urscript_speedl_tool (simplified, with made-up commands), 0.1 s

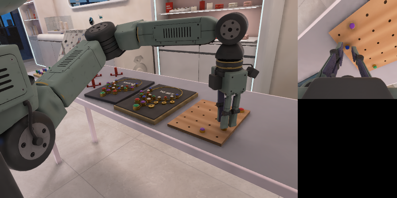R 192 298 495, 0 100 0, -24 0 97, 24. Base. Camera 346, -3 40 91, 100 9 0

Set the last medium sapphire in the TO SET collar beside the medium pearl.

speedl(in_tool([0.000, -0.001, 0.031, 0.00, 0.00, 0.00]), a=5)
rq_move(203)
set_base([0.000, 0.000, 0.00])
